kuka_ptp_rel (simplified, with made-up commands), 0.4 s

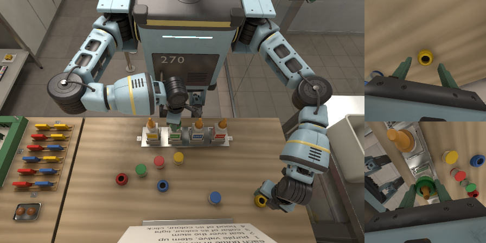R joints 99 22 -95 123 -94 86 -158, 299 -40 160, 2 0 -100, 98 -18 1, 47. L joints 97 30 -114 55 104 -69 -18, 588 315 61, 0 0 -100, 65 76 0, 68. Torso joints 513. Base. Camera 678 -50 863, -48 5 -88, 2 100 4

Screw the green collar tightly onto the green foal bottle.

R: PTP_REL {A1 0.81, A2 0.06, A3 0.89, A4 0.40, A5 1.22, A6 0.60, A7 0.24}
R: GRIP(38.6)
L: PTP_REL {A1 0.14, A2 0.23, A3 -0.08, A4 0.57, A5 -0.13, A6 0.09, A7 0.33}
